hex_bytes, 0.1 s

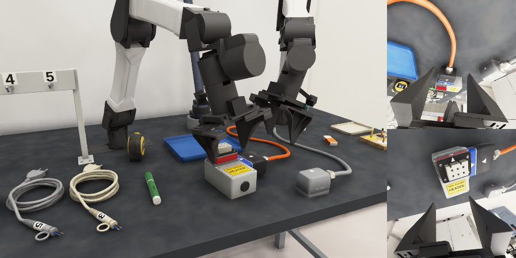R 68 246 572, 29 95 -10, 86 -21 47, 75. L 223 264 711, -34 91 -21, 51 0 -86, 75. Camera 347, 0 33 95, 100 1 0

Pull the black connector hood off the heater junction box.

80081485B7FA81B7F00007E47F28838127AC80A000
